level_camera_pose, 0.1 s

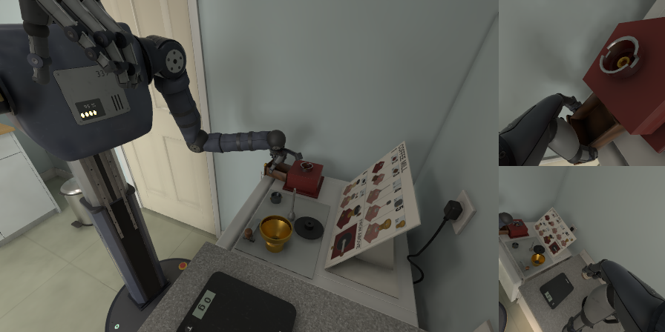R -202 59 301, 0 100 0, 100 0 -3, 96, tips 15 -12 123, 21 106 124, 4 106 125, -13 107 122, -28 104 102. L 117 576 881, -25 96 15, -54 -1 -84, 70, tips 15 -4 125, 24 -89 126, 7 -89 125, -10 -43 56, -22 -42 51. Base. Camera 626, 0 54 84, 100 0 0
R449515325500600500600500497096t500500500i500500500m500500500r500500500l500500500 L529644470475596515446499416070t500500500i500500500m500500500r500500500l500500500 B500500500

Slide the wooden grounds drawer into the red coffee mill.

R450515325 L531644470475596515446499416055t502461494i499521499m499520497
